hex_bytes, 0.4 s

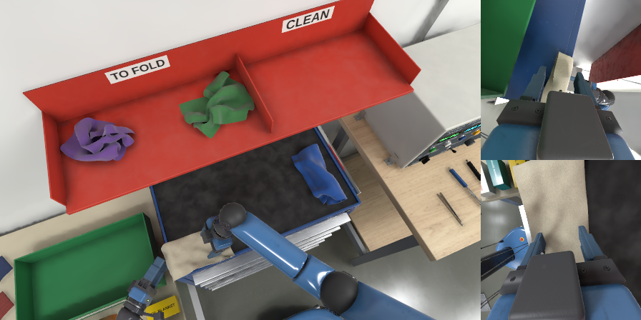R -123 963 170, -39 91 -16, -36 1 93, 66. L -281 995 111, 43 14 89, 6 -99 13, 56. Base. Camera 991, -2 90 44, 100 2 0

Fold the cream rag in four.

7D480084B8008008004CA800800800800800800677800800800
